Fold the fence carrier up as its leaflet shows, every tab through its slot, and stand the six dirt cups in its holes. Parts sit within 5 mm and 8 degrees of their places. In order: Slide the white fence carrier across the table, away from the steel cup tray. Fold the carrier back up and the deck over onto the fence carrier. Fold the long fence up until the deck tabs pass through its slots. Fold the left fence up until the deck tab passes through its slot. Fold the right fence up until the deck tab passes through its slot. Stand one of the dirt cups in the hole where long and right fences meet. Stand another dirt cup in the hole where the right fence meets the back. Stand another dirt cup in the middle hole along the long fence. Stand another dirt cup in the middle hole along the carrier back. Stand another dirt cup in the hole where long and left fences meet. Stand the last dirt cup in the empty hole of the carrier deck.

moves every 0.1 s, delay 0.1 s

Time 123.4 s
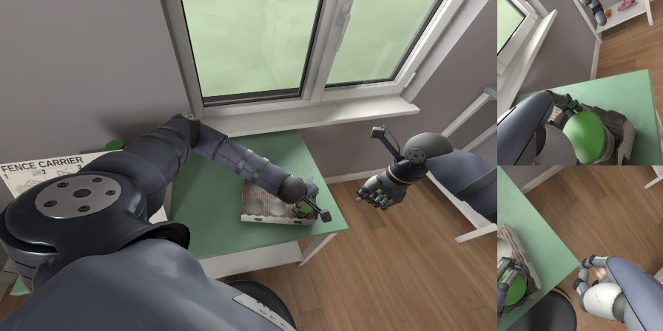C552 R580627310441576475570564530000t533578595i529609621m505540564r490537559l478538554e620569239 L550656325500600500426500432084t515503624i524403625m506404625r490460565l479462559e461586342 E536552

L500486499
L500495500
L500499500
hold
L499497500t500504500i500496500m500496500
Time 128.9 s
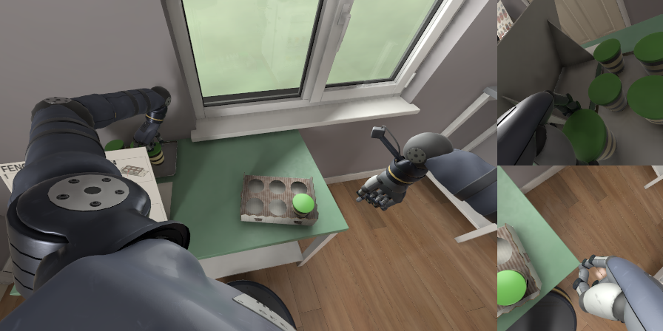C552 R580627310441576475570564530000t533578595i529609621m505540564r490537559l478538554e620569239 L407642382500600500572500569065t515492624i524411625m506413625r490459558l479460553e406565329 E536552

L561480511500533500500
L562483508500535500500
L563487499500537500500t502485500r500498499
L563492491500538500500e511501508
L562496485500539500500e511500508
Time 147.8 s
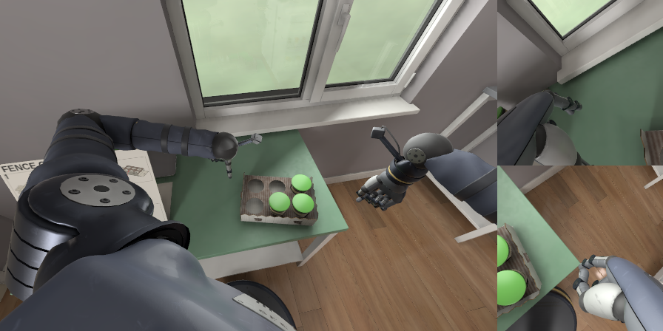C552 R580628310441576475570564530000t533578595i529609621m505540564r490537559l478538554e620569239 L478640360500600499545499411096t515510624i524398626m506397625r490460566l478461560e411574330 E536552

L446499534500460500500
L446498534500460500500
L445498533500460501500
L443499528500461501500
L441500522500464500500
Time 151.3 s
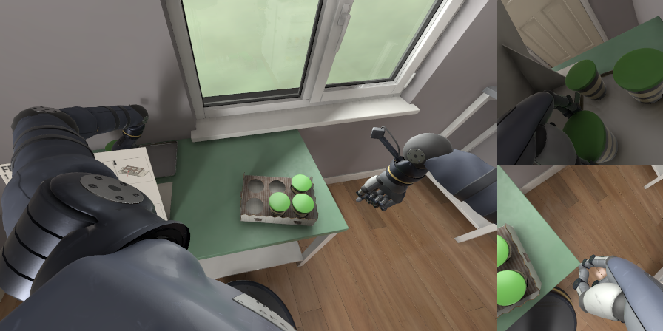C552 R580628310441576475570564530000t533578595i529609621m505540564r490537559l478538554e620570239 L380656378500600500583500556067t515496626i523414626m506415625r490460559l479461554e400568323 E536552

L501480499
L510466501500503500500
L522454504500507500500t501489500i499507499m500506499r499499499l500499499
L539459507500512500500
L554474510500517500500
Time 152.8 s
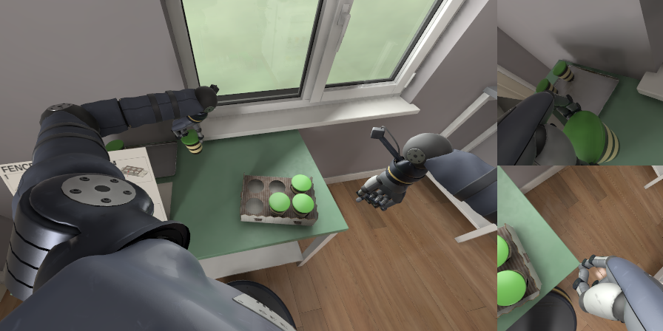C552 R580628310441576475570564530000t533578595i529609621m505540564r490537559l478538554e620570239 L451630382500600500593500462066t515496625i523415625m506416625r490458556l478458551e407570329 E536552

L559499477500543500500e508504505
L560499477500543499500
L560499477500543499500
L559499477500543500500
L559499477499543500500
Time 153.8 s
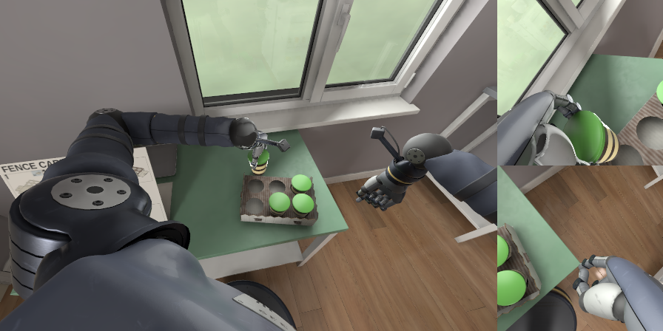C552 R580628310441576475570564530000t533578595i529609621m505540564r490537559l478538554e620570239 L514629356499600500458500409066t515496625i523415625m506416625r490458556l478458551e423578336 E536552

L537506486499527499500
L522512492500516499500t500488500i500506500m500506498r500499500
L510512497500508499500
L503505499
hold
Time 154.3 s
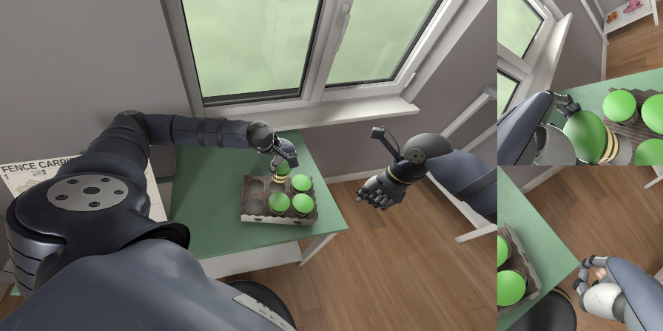C552 R580628310441576475570564530000t533578595i529609621m505540564r490537559l478538554e620570239 L531633349500600500423500436065t515496625i524415625m506416625r490457556l478458551e432582339 E536552

hold
L500510500
L501523501
L500534500
L500537500
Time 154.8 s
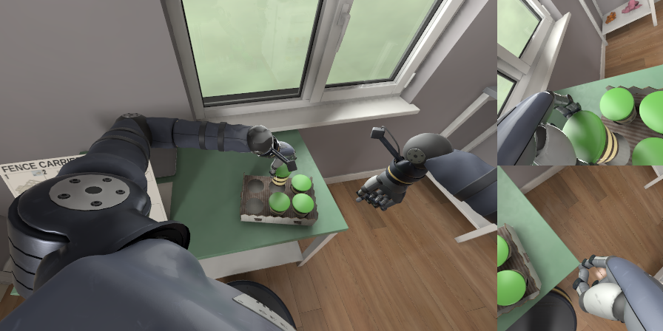C552 R580628310441576475570564530000t533578595i529609621m505540564r490537559l478538554e620570239 L532638350500600500423500436065t515496625i524415625m506416625r490457556l478458551e432584338 E536552

L500535499
L500528500
L500520500e503506498
L500514500
L500507500
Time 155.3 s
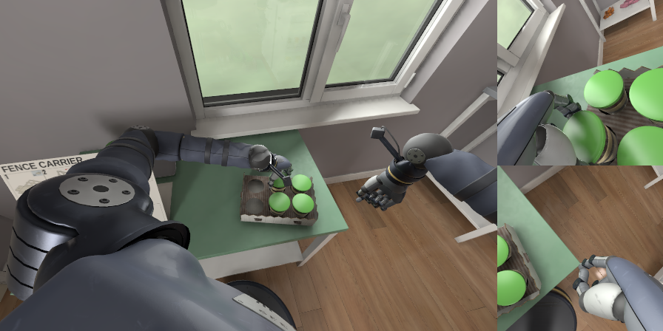C552 R580628310441576475570564530000t533578595i529609621m505540564r490537559l478538554e620570239 L532655349500600500423500436065t515496625i524415625m506416625r490457556l478458551e433591336 E536552

L499504499
hold
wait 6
L500500500t500494500i500503500m500503499
Lt500501500i500501500m500501500
Lt500501500i500498500m500498500
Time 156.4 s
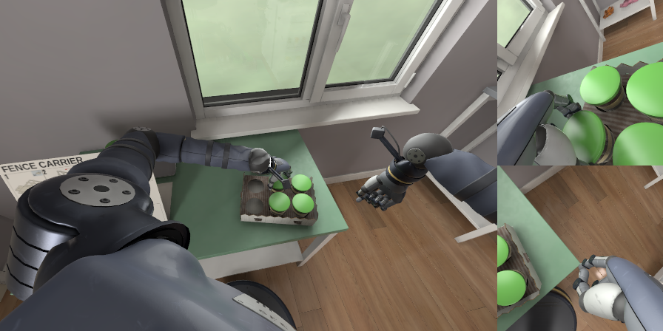C552 R580628310441576475570564530000t533578595i529609621m505540564r490537559l478538554e620570239 L532657350500600500423500436066t515496625i524415625m506416624r490457556l478458551e433591335 E536552

Lt500502500i500497500m500497500
Lt500503500i500496500m500496500
Lt500507500i500490500m500490500r500501502l500501501
Lt500508500m500491501r500500504l501503503
Lt500504500r500501505l500501504
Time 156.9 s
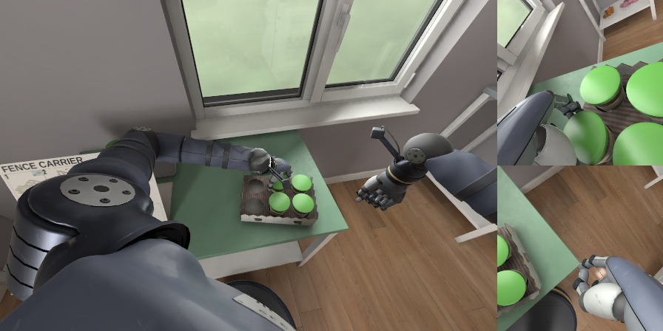C552 R580628310441576475570564530000t533578595i529609621m505540564r490537559l478538554e620570239 L532658350500600500423500436077t515502625i524410625m506411625r490457556l478458551e433591335 E536552

Lt500498500m500497500r500503505l500501503
Lm500499500r500503504l501500505
Lr500502503
L500499500r500500502l501501504
L500498500r500500502l500500502
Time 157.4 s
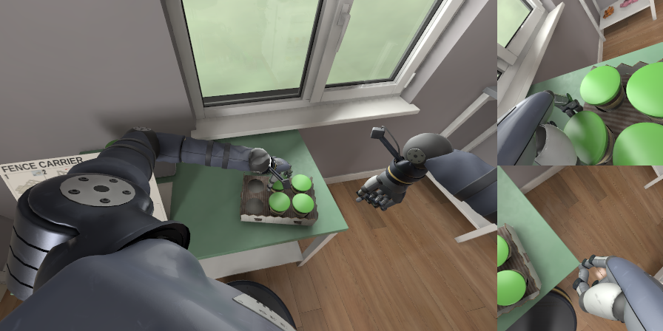C552 R580628310441576475570564530000t533578595i529609621m505540564r490537559l478538554e620570239 L532657350500600500423500436085t515503625i524404625m506404625r490460563l479461557e433591335 E536552

L499496500l500500501
L499491500r500499501
L500482500
L500482500
L500490499
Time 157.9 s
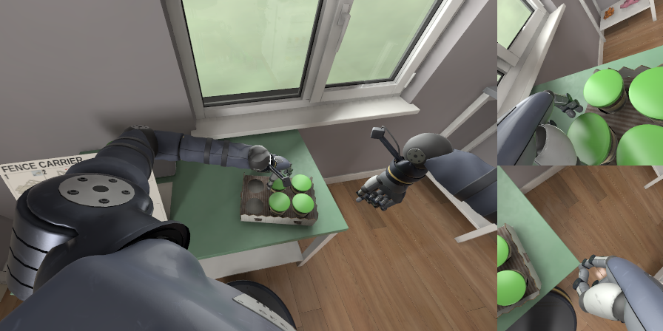C552 R580628310441576475570564530000t533578595i529609621m505540564r490537559l478538554e620570239 L531653350500600500423501436084t515503625i524404625m506404625r490460566l479461559e433590336 E536552

hold
hold
hold
L497486502500498500500t500506499i499496501m500493500
L491473505500496500500
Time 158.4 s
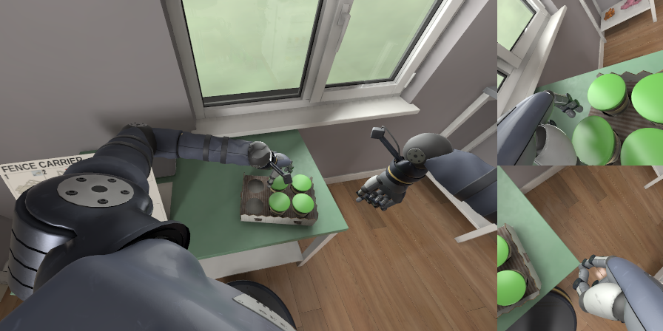C552 R580628310441576475570564530000t533578595i529609621m505540564r490537559l478538554e620570239 L531650349500600500423500436085t515503625i524403625m506403625r490459566l479461559e432589336 E536552

L473475514500489500500i500495499
L455485523500481500500e469479494
L445493529499477500500t500501500
L444497530499476500500
L444499529500477501500i500496499
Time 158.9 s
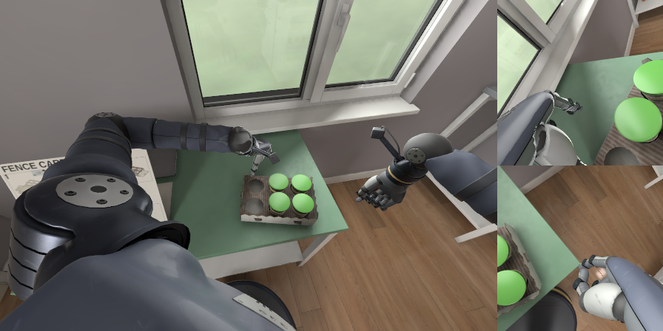C552 R580628310441576475570564530000t533578595i529609621m505540564r490537559l478538554e620570239 L512641361501600500445500416095t515509624i524401626m507397625r490459566l479461559e420580334 E536552

L445498529500477501500
L445498529500476500500
L444499529500476500500
L444499530500477501500
L445498530500477501500
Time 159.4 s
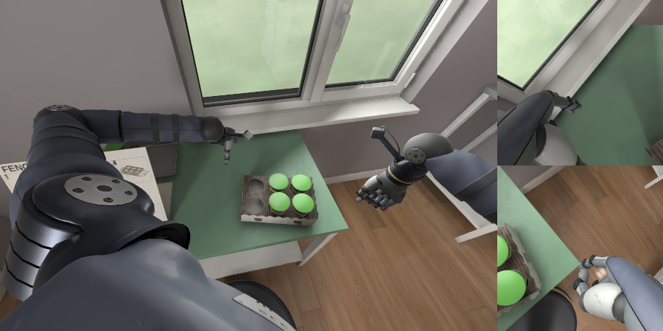C552 R580628310441576475570564530000t533578595i529609621m505540564r490537559l478538554e620570239 L482640377500600500486500401096t515509624i524397625m507397625r490459566l479461559e405570327 E536552

L445498529500477500500
L445499529501477500500
L445498529501476501500
L444498529500476501500
L443499526500478500500
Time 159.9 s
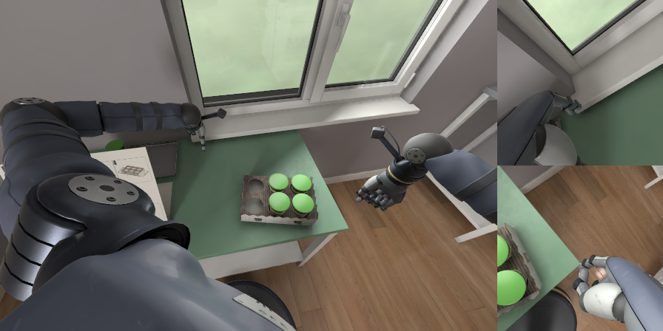C552 R580628310441576475570564530000t533578595i529609621m505540564r490537559l478538554e620570239 L452639393500600500530500405096t515509624i524397625m507397625r490459566l479461559e399563323 E536552

L442499523500479500500
L440499516500482500500
L438500509500485501500
L437501501500488501500
L438501496501491500500
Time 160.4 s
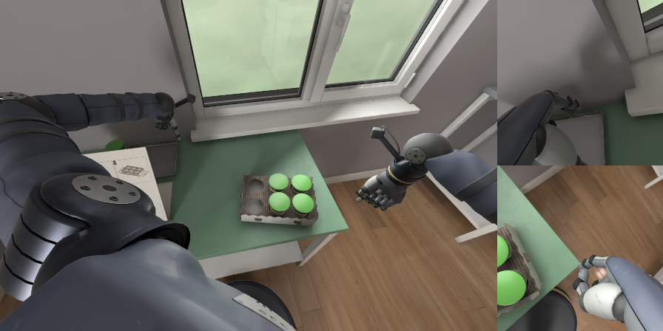C552 R580628310441576475570564530000t533578595i529609621m505540564r490537559l478538554e620570239 L420640403500600499560499420096t515509624i524397625m507397625r490459566l479461559e396558320 E536552

L437501495501492500500
L437502494500492501500
L438502494500492501500
L438502495500492500500
L437501495500491500500
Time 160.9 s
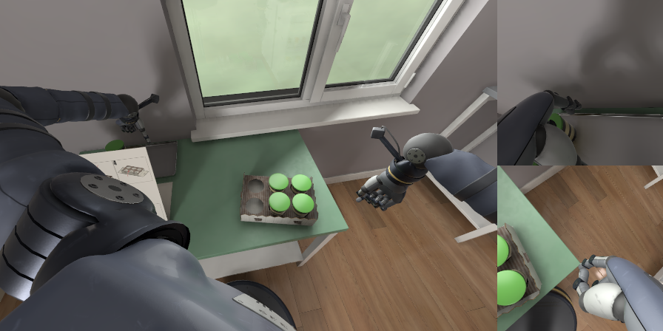C552 R580628310441576475570564530000t533578595i529609621m505540564r490537559l478538554e620570239 L386641400500600500571500430096t515509624i524397625m507397625r490459566l479461559e392550315 E536552

L438502494500491500500
L443503495500492501500
L451506496500494501500
L468512497500496500500
L483515498
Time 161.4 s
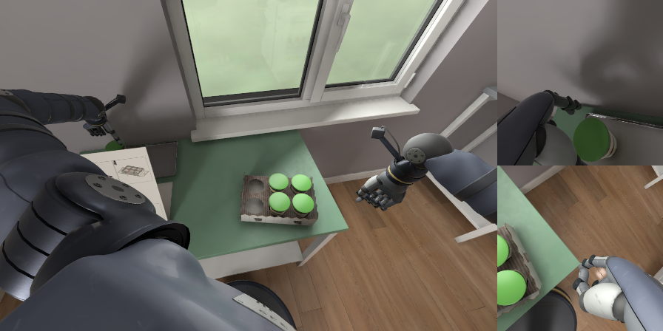C552 R580628310441576475570564530000t533578595i529609621m505540564r490537559l478538554e620570239 L357643398500600500580500441096t515509624i524397625m507397625r490459566l479461559e393552316 E536552

L494511500500499501500
L499504500
hold
hold
L500512500t500494500i500503500m500504500
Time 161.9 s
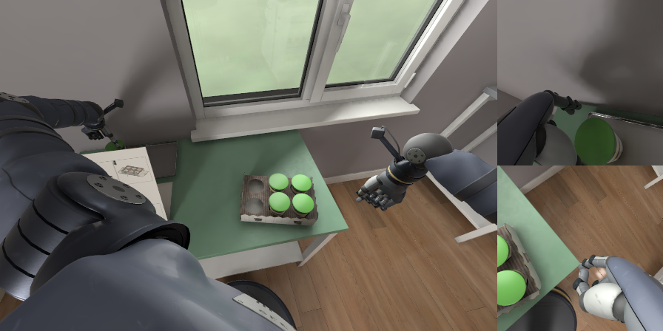C552 R580628310441576475570564530000t533578595i529609621m505540564r490537559l478538554e620569239 L354647398500600500581500442096t515509624i524397625m507397625r490459566l479461559e394557318 E536552

L499524500t500486500i500511500m500512500
L500526500t500487500i500511500m500512500
L499517500t500488500i500510500m500512500
L500509500i500511500m500512500
Lt500497500i500499500m500503500
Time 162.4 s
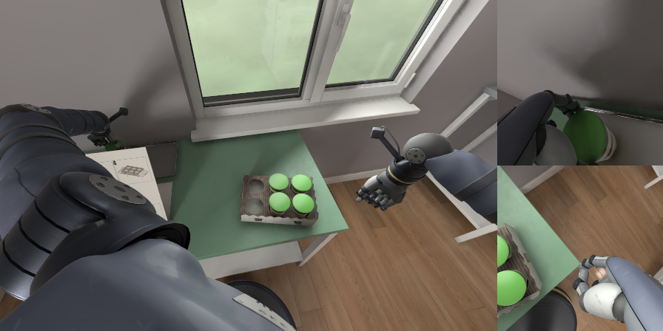C552 R580628310441576475570564530000t533578595i529609621m505540564r490537559l478538554e620569239 L354656398500600500581500442070t515495624i524410626m506411625r490459566l479461559e397564319 E536552

L501501500t500491500i499500500
Lt501484500i500502500m500501500r500500497l500500497
Lt501483499i500506500m500505499
L500498500i500507500m500506499r500500497l501500497
L500489500t501485499i499509500m500509499r500500497l501499498
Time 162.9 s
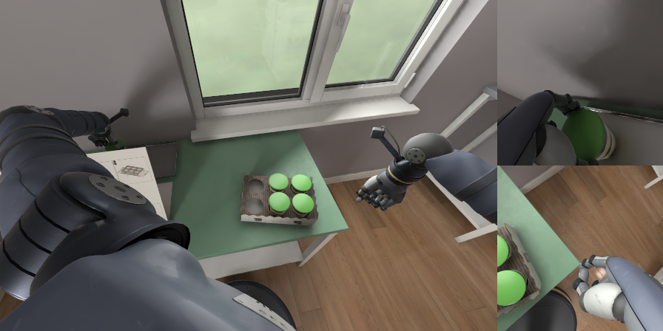C552 R580628310441576475570564530000t533578595i529609621m505540564r490537559l478538554e620570239 L354657398500600500581500442066t515491624i524409625m506411625r490460563l479461557e397565320 E536552

L502477500t501486499i499510500l501499498
L511462501501501500500r500500497l500500498
L525454501500503500500r500500497l500500498
L543463502500506500500e489470486
L557479504500508500500i500508500r500499497l500499498e492486489
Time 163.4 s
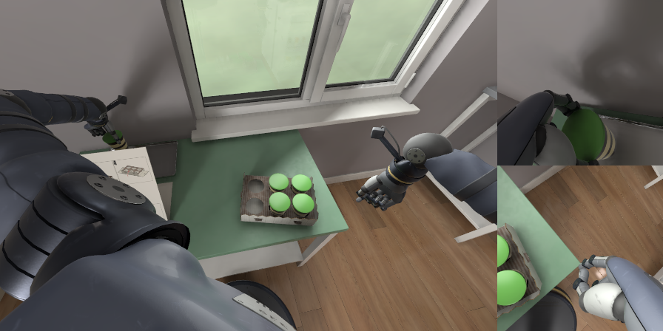C552 R580628310441576475570564530000t533578595i529609621m505540564r490537559l478538554e620570239 L361641399499600500579501439065t515491624i524411625m506412625r490460559l479460554e393553316 E536552

L563490506500508499500e497495495
L562492506499508499500
L563492505499509500500t500485499m500507499r499499499l500499499
L564491505500509500500
L564490504500508499500
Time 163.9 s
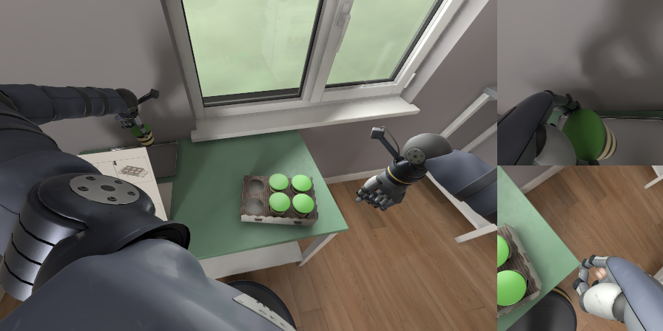C552 R580628310441576475570564530000t533578595i529609621m505540564r490537559l478538554e620570239 L395635401499600500569501428065t515491624i524411625m507412625r490458557l478459552e391549313 E536552

L563491504500508499500
L563492504500509500500
L563493501500511500500
L561493490500514500500
L558494478500518499500
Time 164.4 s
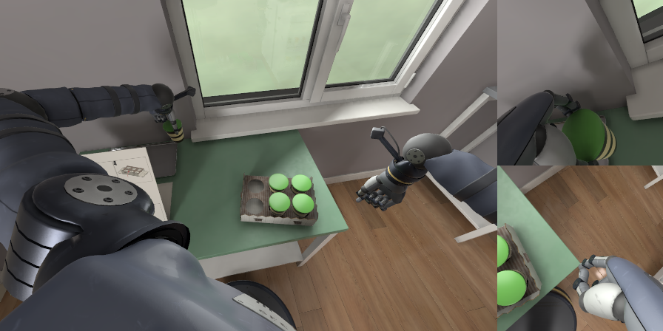C552 R580628310441576475570564530000t533578595i529609621m505540564r490537559l478538554e620570239 L428631402499600500555501417065t515491624i524411625m507412625r490458556l478458551e395556319 E536552

L552496466500522499500
L548498459500524500500
L546499455499525500500
L546500455499526500500
L545499456499526500500t502485499m499508499r500499499
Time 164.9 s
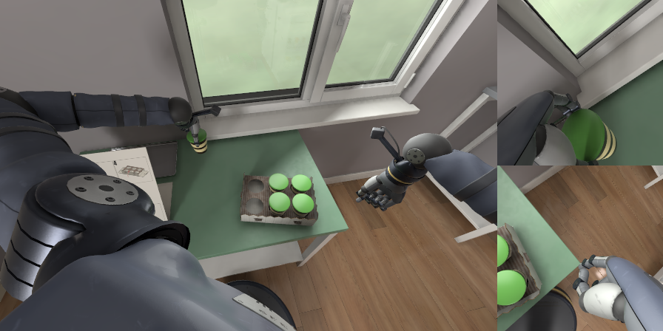C552 R580628310441576475570564530000t533578595i529609621m505540564r490537559l478538554e620570239 L455630382499600501516501401065t515491624i524411625m507412625r490458556l478458551e394554318 E536552

L546499456499525499500
L546499455499525499500
L546499455500526500500
L546499456500526500500
L546499456499525499500
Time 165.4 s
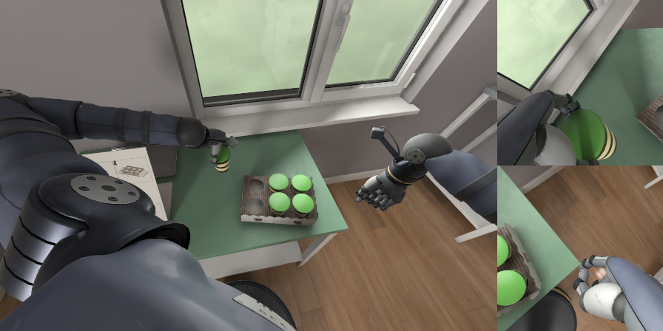C552 R580628310441576475570564530000t533578595i529609621m505540564r490537559l478538554e620570239 L479630358499600501469501405065t516492624i524411625m506412625r490457556l478458551e395556319 E536552

L546499456499525499500
L545499456500525500500
L542500459500523500500e524527517
L537502465500520500500e524522517
L525508476500514500500e518520510
